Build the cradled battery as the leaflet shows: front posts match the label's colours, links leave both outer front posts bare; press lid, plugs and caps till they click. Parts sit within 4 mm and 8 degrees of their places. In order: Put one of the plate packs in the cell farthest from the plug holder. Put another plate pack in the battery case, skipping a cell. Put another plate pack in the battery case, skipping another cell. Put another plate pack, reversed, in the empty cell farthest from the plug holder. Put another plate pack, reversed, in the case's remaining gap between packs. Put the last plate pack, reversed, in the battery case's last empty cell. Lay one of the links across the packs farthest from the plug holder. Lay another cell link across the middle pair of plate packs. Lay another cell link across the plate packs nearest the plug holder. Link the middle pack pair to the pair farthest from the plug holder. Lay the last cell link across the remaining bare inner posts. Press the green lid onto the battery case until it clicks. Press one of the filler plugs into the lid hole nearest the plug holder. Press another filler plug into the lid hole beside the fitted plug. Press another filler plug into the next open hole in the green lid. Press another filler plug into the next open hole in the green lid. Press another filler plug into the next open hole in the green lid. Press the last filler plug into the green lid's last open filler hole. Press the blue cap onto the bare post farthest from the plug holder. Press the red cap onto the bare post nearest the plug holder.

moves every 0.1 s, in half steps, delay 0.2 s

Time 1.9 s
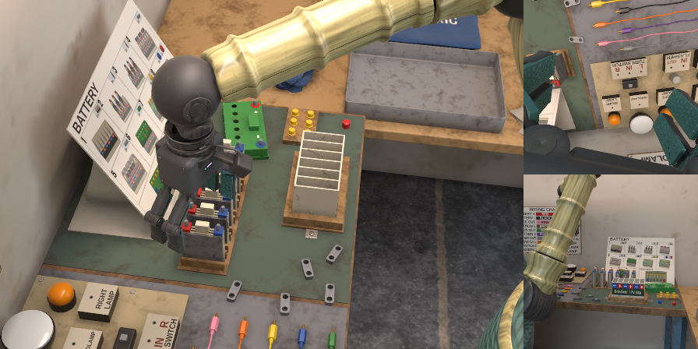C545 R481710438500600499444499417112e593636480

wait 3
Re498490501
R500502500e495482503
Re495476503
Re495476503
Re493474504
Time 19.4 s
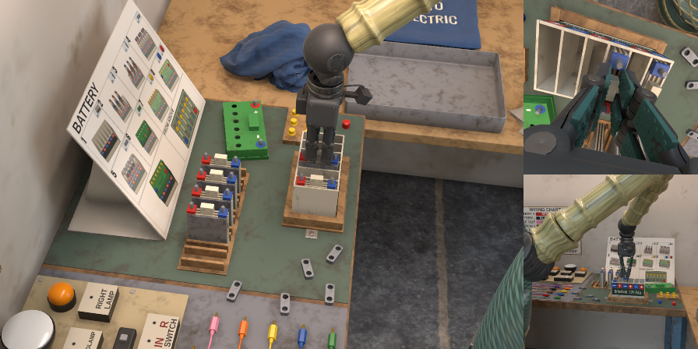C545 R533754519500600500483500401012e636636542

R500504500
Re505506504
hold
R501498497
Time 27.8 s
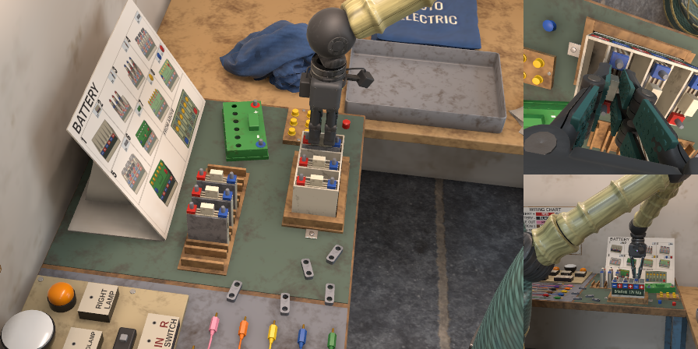C545 R536754533500600500484500401012e643643546

Re499500498
hold
hold
hold
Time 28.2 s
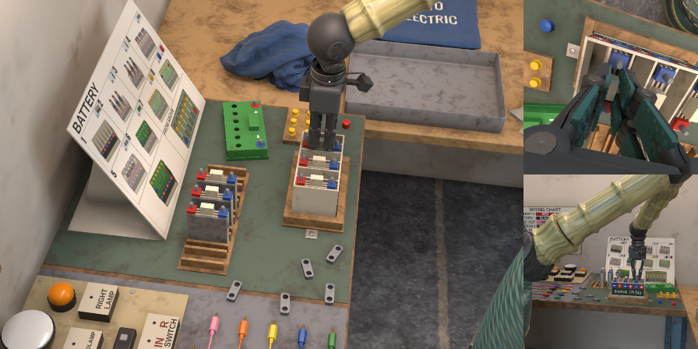C545 R536756533500600500484500401012e642643546

hold
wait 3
R500498500501500502510
hold
R502490499
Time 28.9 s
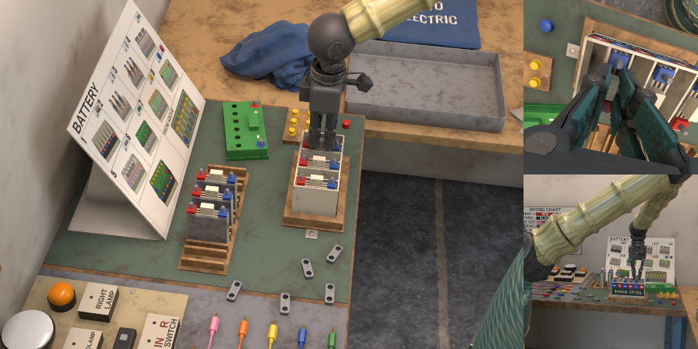C545 R536756533500600500484500401015e642643546

R501476497
R491464494502500499510
R475462487
R450468478e455484489
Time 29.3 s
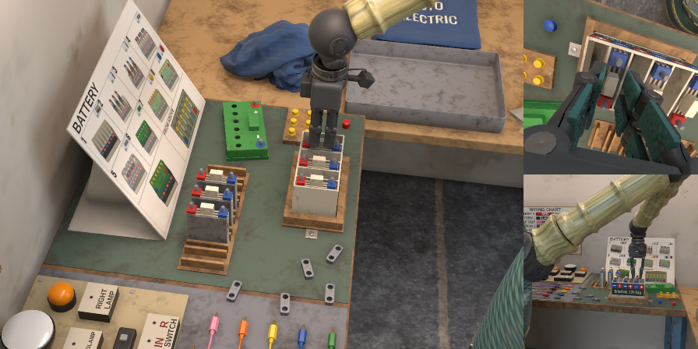C545 R536752533499600500484500401026e644642546

R421478466499500498500e422486486
R403486458e399482477
R396490453e393484471
R396488450e397490469
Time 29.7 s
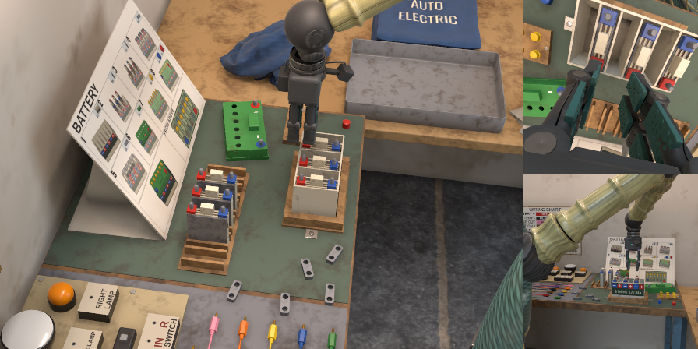C545 R520746526501600500484501401032e628637541

R397488452e400494467
R400490455e406498468
R405492459e413502468
R422498467e429506472
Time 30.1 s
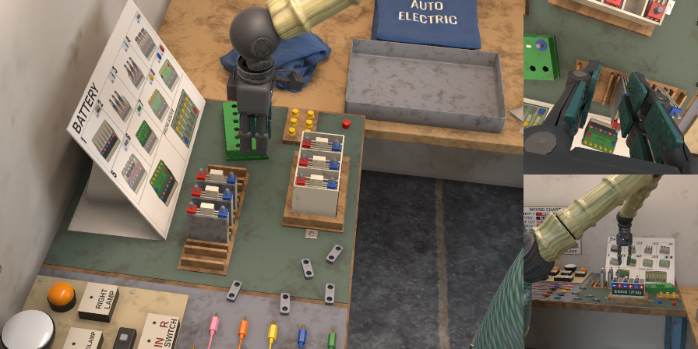C545 R498743516501600500484501401032e605635534

R447506477e450510482
R472514487
R491524497
R497520499
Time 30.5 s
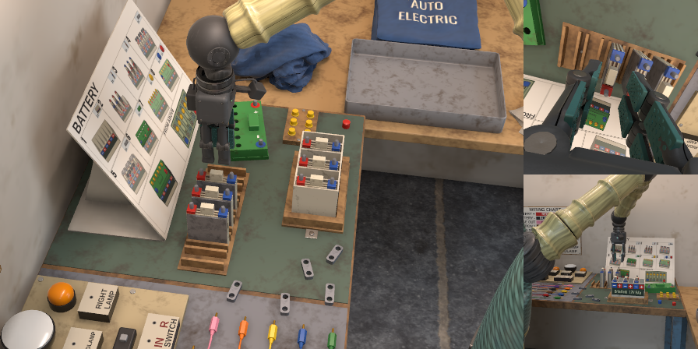C545 R485744511501600500484500401032e593637530

R500510500
hold
hold
hold
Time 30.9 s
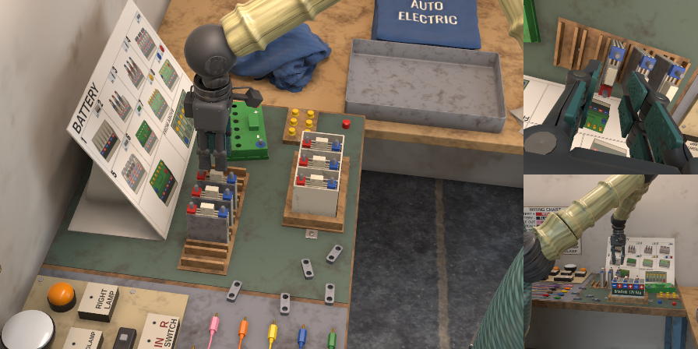C545 R485747511500600500484500401032e591638530

hold
R500510500500500500492
R500524500
R499534498
R499536498e488516508
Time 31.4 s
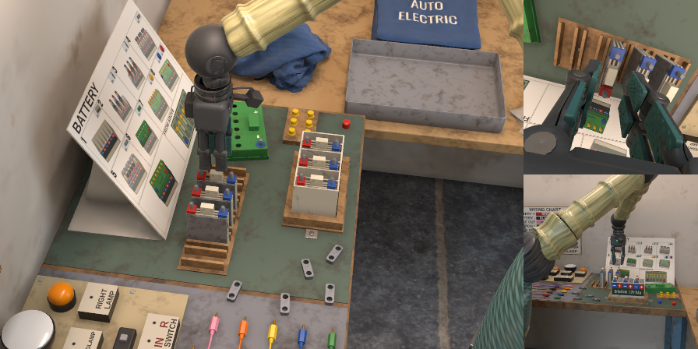C545 R485748511500600500484500401031e591638530

R500530500
R500522500
hold
R499502498500500500476
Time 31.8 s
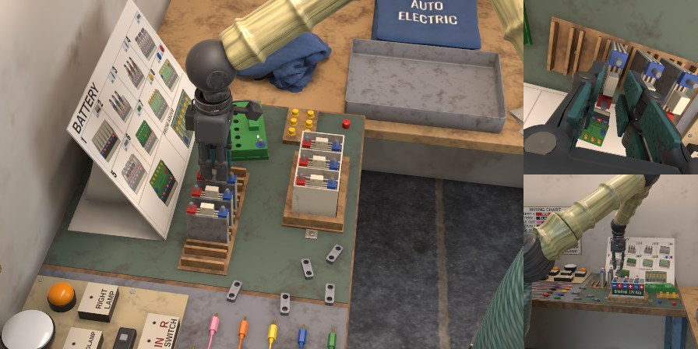C545 R485755511500600500484500401024e589641532

hold
hold
hold
R502498499
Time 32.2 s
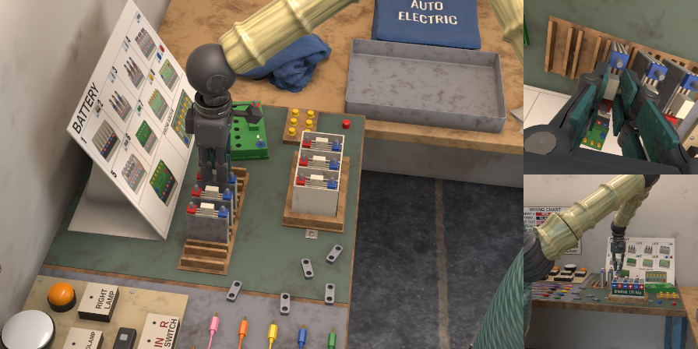C545 R485757511500600500484500401011e588642532

R502484499
R500466500
R502448499500498500500
R505434497500490500500e530484502
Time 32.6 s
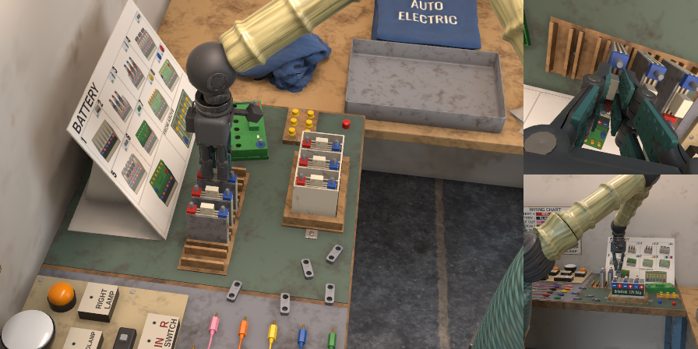C545 R485755511500600500484500401012e589641531

R516420499501470502500
R527416501500448500500
R537416502500432500500e561496527
R543428501499420498500e562508534
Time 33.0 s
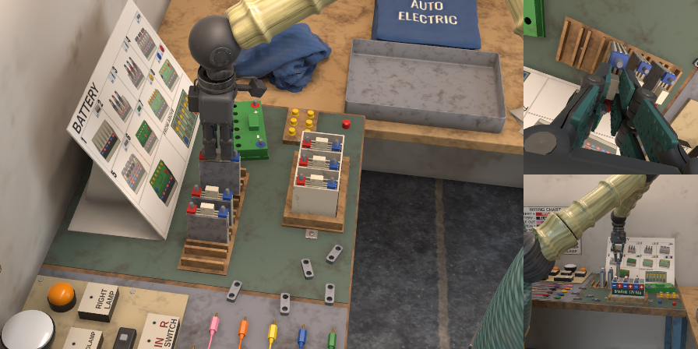C545 R487741511500600501500501400012e595637532

R544452502499416498500e556518535
R544474502499414498500e550526537
R546490501500414500500e547530536
R544494502500416500500e545530533
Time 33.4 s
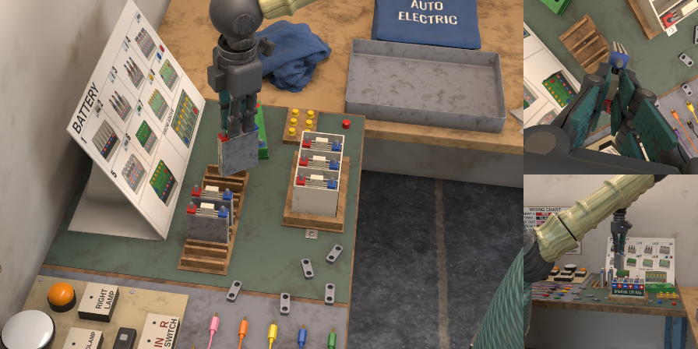C545 R496728511500600500556500417012e608638538

R543494501499416498500e541532531
R543494501499416498500e541532531
R544494502499416498500e543532529
R546494501499416498500e543532527
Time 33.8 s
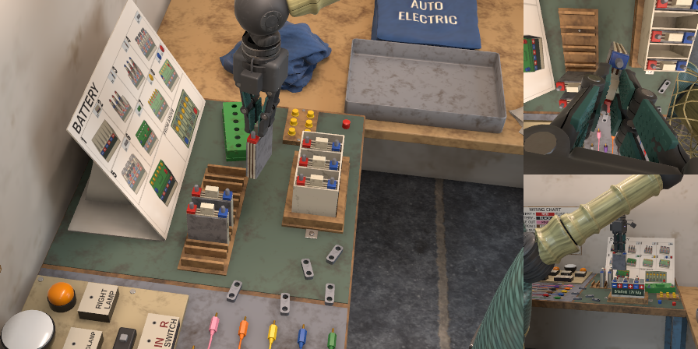C545 R506727512500600500594500467012e618645545

R546496501500414500500e542532525
R543494501500416500500e540530522
R543494501499416498500e539530520
R543496501499416498500e541532519
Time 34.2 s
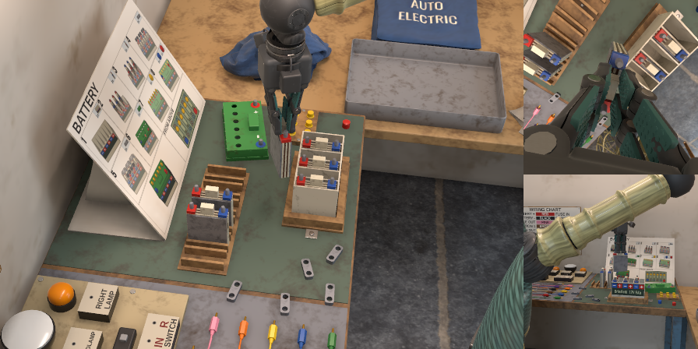C545 R516726512499600500595500530012e627652551

R544496502500416500500e541532519
R543496501500418500500e540530517
R540496500499424498500e535526513
R536500500499432498500e531526511
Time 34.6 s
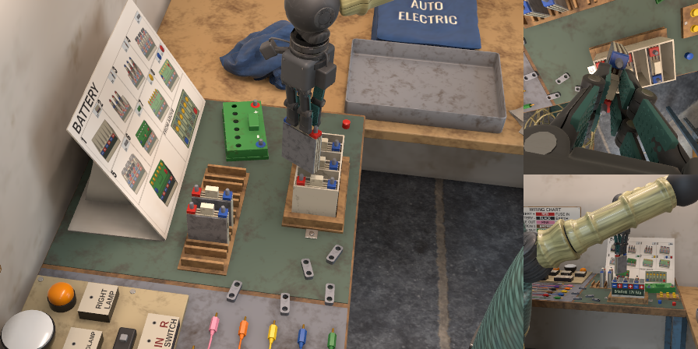C545 R526726513499600500553500585012e639660556

R524508501500450500500
R514514500500470500500
R506520498
R501520497501496497500
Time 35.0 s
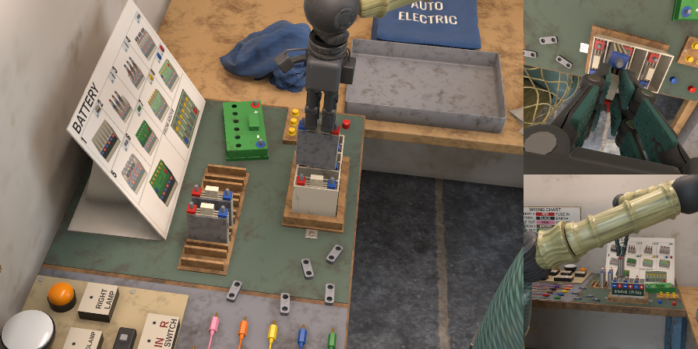C545 R532727513499600500519500598012e644664558

R501512497
R499500498500500500500
hold
hold
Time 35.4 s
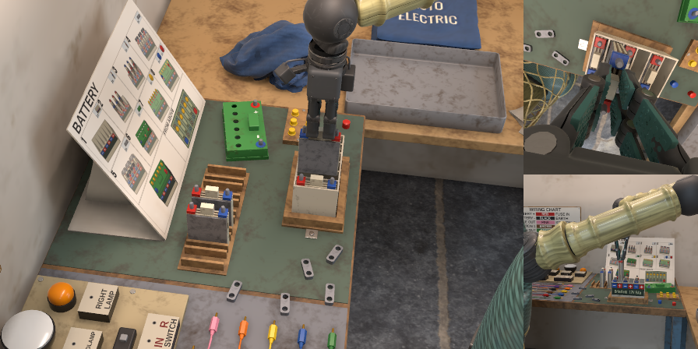C545 R533731513501600500516500599012e643666558

R503500498
R504504500501500502500
R504514500
R502526499
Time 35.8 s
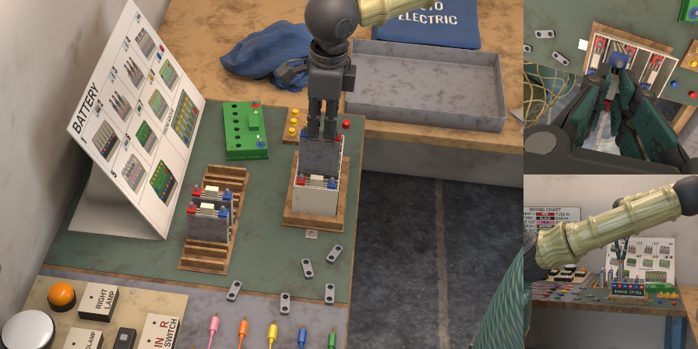C545 R533732513500600500516500599012e644666558

R499546498
R499562498e489528509
R501566497
R501560497500500500507
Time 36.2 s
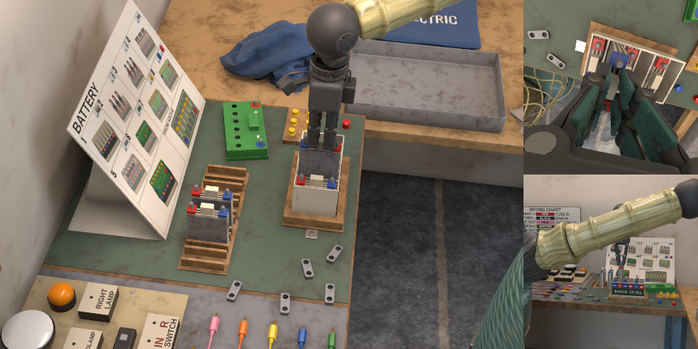C545 R533742513500600500516500599012e643670560

R499542498
R501528497
R501518497
R501512497
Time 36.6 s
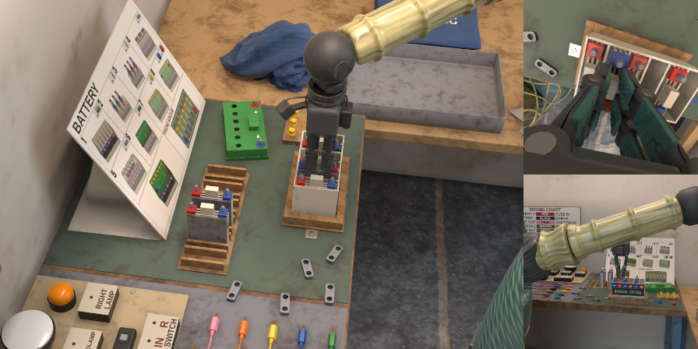C545 R533752513500600500516500599012e642673561

R499506498
hold
hold
hold
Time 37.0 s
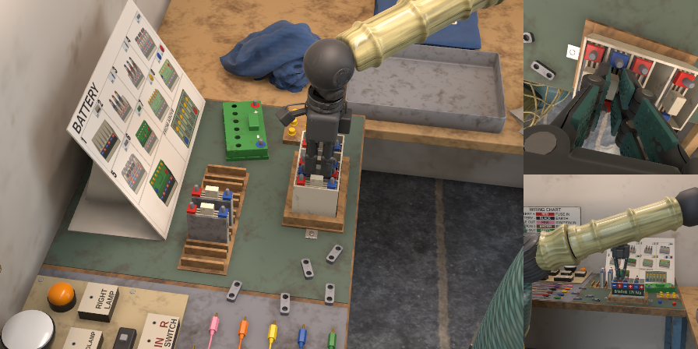C545 R533755513500600500516500599012e641674561

R502498499500500500510
hold
R499492498
R499480498
R493466497500500500511
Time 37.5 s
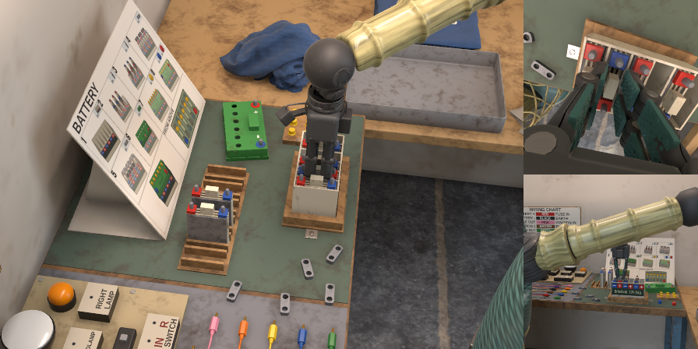C545 R533755513500600500516500599021e641674561

R484460494e491488497
R461466487
R430474481
R410480475
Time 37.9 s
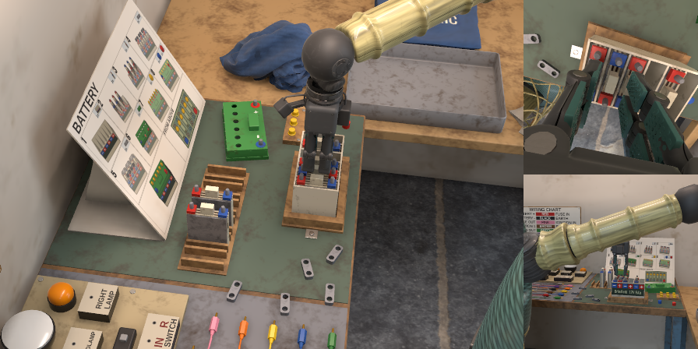C545 R532749512499600500516500599032e640672560

R402484470e402478478
R402486470e400484474
R402488473e402486470
R402486473e408486469
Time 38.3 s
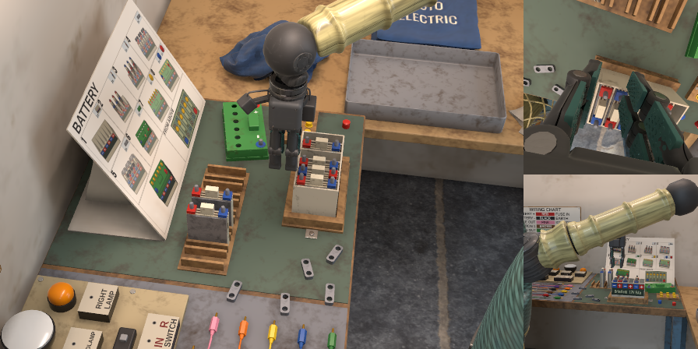C545 R514744508500600500516500599032e622666557

R406486473e416492469
R421488477
R440492484
R462506489
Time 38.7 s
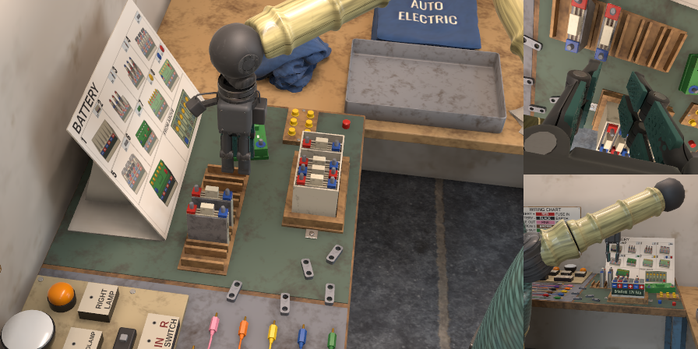C545 R490741502500600500516500599032e597663548

R480524494
R492532498
R497528499
R499520498
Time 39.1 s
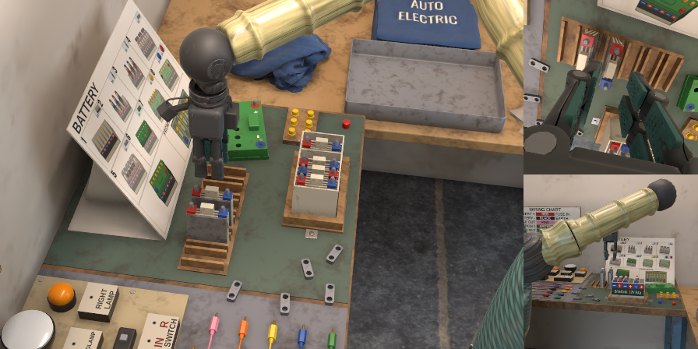C545 R483743500500600500516500599032e592663546

hold
R502502499
hold
hold
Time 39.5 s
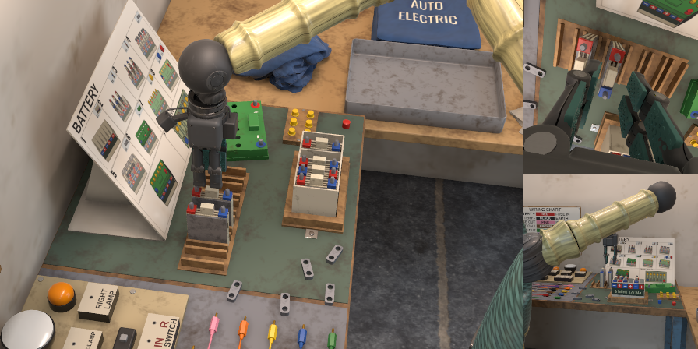C545 R483747500500600500516500599032e591665546

hold
R500512500500500500492e499512506
R501524502
R501534502
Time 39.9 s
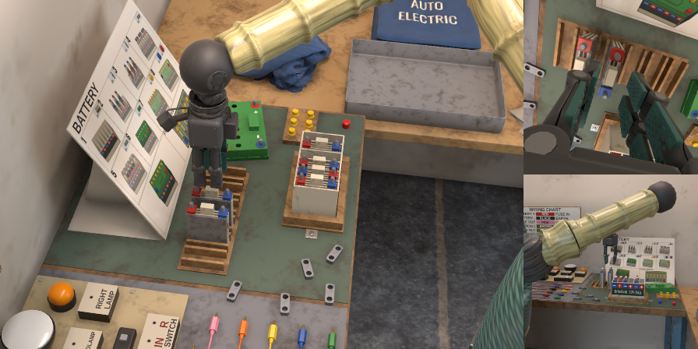C545 R483747500500600500516500599032e591665546

R500534500
R500530500
R500522500
R502512499
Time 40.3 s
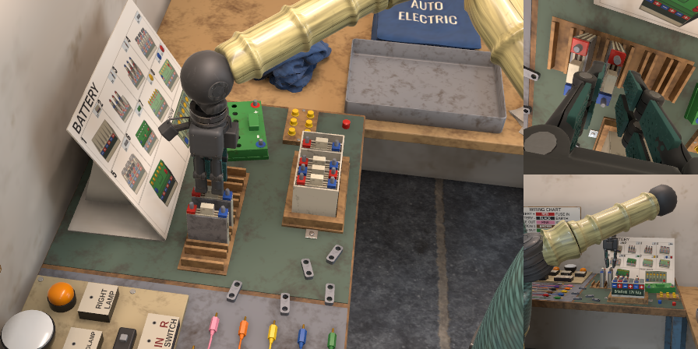C545 R483755500500600500516500599024e590668548

R501504497500500500476
hold
hold
hold
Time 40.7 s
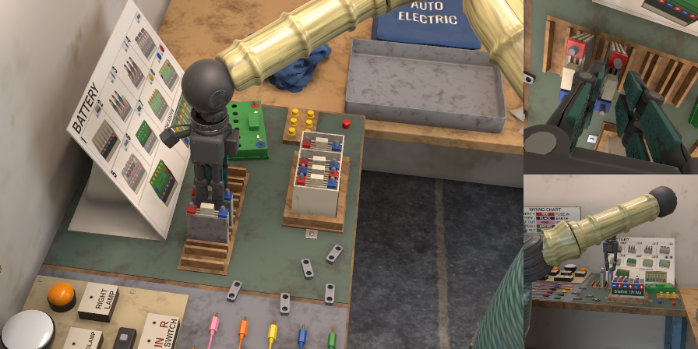C545 R483757500500600500516500599024e590669548

R500496500
R500484500e503500501
R500464500500502500500e507492500
R503436501500506500500e514476496
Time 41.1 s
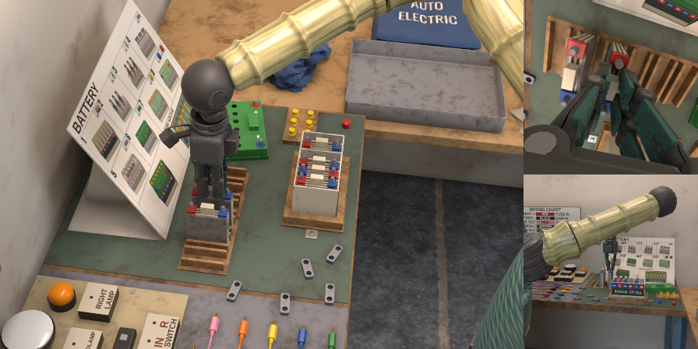C545 R483757500500600500516500599012e590669548

R508418502500514500500e522462493
R523426509500536500500e534460497
R534442519500560500500e544462502
R543462522500574500500e548466505
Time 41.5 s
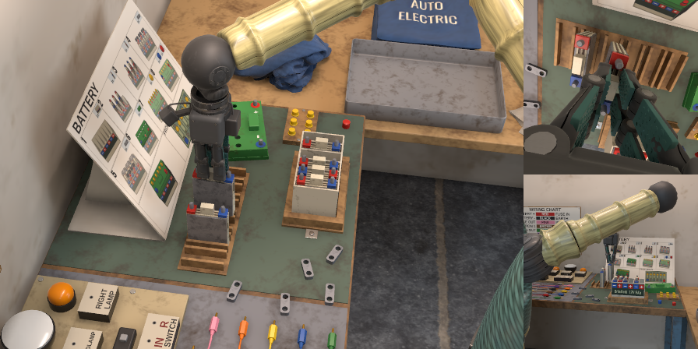C545 R484744501500600500524500597012e593665547

R546472523500580500500e551468505
R547476522500582500500e553470504
R549476523502584499500e553470501
R547474524502584499500e555470500
